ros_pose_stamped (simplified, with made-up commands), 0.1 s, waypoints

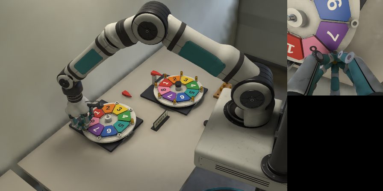R 683 123 77, 0 0 -100, 60 80 0, 6, tips 0 -11 146, 10 -3 146, 6 9 146, -7 9 147, -11 -4 146. Base. Camera 13 726 912, 40 -67 -63, -89 -46 -7
pose: {position: {x: 0.6828, y: 0.1228, z: 0.0774}, orientation: {x: -0.319, y: -0.948, z: 0.000, w: 0.000}}
gripper: {position: 0.0060}
thumb: {thumb_x: 0.0000, thumb_y: -0.0109, thumb_z: 0.1455}
index: {index_x: 0.0096, index_y: -0.0032, index_z: 0.1460}
middle: {middle_x: 0.0060, middle_y: 0.0086, middle_z: 0.1460}
ring: {ring_x: -0.0071, ring_y: 0.0092, ring_z: 0.1467}
little: {little_x: -0.0113, little_y: -0.0037, little_z: 0.1460}
base: {forward: 0.0000, left: 0.0000, turn_left: 0.000}

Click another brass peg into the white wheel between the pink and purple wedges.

pose: {position: {x: 0.6827, y: 0.1234, z: 0.0662}, orientation: {x: -0.319, y: -0.948, z: 0.000, w: 0.002}}
gripper: {position: 0.0225}
thumb: {thumb_x: -0.0010, thumb_y: 0.0111, thumb_z: 0.1305}
index: {index_x: -0.0213, index_y: 0.0066, index_z: 0.1192}
middle: {middle_x: -0.0133, middle_y: -0.0178, middle_z: 0.1188}
ring: {ring_x: 0.0137, ring_y: -0.0193, ring_z: 0.1180}
little: {little_x: 0.0198, little_y: 0.0081, little_z: 0.1190}
base: {forward: 0.0001, left: 0.0000, turn_left: 0.000}
